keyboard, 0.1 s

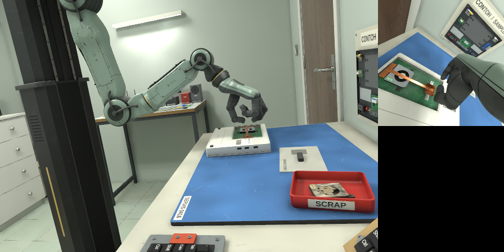R 174 194 896, 1 100 0, 95 -1 -30, 8, tips 22 37 128, 24 76 130, 8 52 89, -13 48 79. Base. Camera 273, -3 19 98, 99 14 0

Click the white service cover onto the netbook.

> d10 r1 s21 z2
